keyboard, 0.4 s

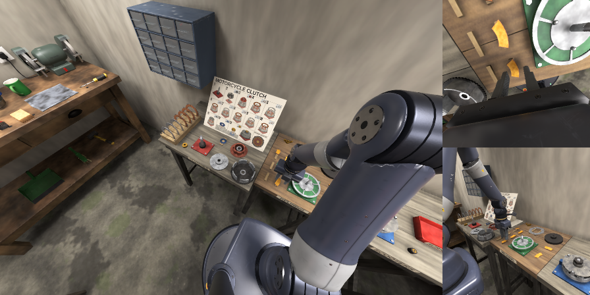R 291 670 287, -1 100 0, 85 1 -53, 33. Base. Camera 715, 0 81 58, 100 0 0

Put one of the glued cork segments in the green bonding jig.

> a4 f19 w2 q1
